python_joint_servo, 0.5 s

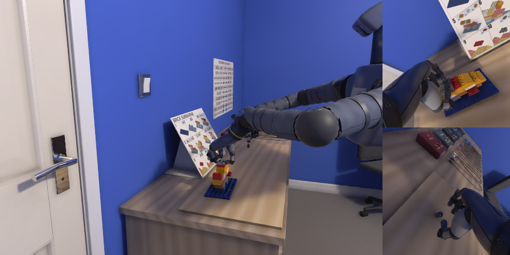R joints 61 69 -78 83 47 -89 115, 487 -580 43, 0 0 -100, -12 -99 0, 23, tips 17 20 106, 17 74 107, 6 43 75, -10 40 66, -21 39 59. L joints 76 36 -87 100 47 -64 68, 595 87 112, -1 -11 -99, -99 11 0, 16, tips 16 -24 107, 17 -66 109, 6 -45 63, -10 -43 56, -22 -42 51. Torso joints 667. Base. Camera 496 1068 440, 21 -96 -18, -98 -21 -1
right.servo_j([1.067, 1.206, -1.354, 1.447, 0.828, -1.560, 2.015])
right.gripper.move(0.023)
right.move_thumb(0.017, 0.020, 0.106)
right.move_index(0.017, 0.074, 0.107)
right.move_middle(0.006, 0.043, 0.075)
right.move_ring(-0.010, 0.040, 0.066)
right.move_little(-0.021, 0.039, 0.059)
left.servo_j([1.331, 0.633, -1.511, 1.748, 0.824, -1.121, 1.179])
left.gripper.move(0.016)
left.move_thumb(0.016, -0.024, 0.107)
left.move_index(0.017, -0.066, 0.109)
left.move_middle(0.006, -0.045, 0.063)
left.move_ring(-0.010, -0.043, 0.056)
left.move_little(-0.022, -0.042, 0.051)
torso.move(0.667)
base.move(0.000, 0.000, 0.000)

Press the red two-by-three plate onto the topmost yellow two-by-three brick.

right.servo_j([1.067, 1.204, -1.354, 1.441, 0.828, -1.558, 2.013])
right.move_thumb(0.016, 0.020, 0.106)
right.move_index(0.016, 0.074, 0.107)
left.servo_j([1.327, 0.618, -1.510, 1.737, 0.821, -1.125, 1.181])
left.gripper.move(0.001)
left.move_thumb(0.015, -0.030, 0.103)
left.move_index(0.019, -0.054, 0.103)
left.move_middle(0.006, -0.044, 0.063)
left.move_little(-0.021, -0.041, 0.052)
